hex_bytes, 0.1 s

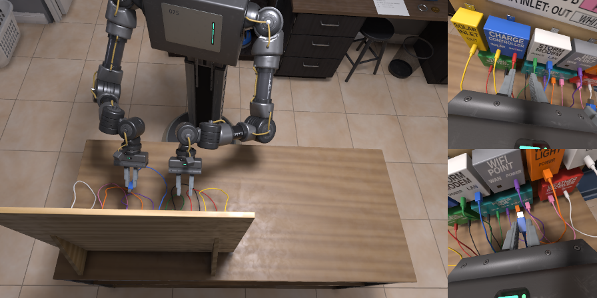R -269 1058 391, -5 70 -71, -100 0 7, 16. L -70 1016 349, -2 64 -77, -100 0 2, 30. Base. Camera 1261, 6 89 46, 100 -7 0

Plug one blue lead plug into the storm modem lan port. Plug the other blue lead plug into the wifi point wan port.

87078088C80E79D7E4FFF7D570C7797B3836835BA5800800800
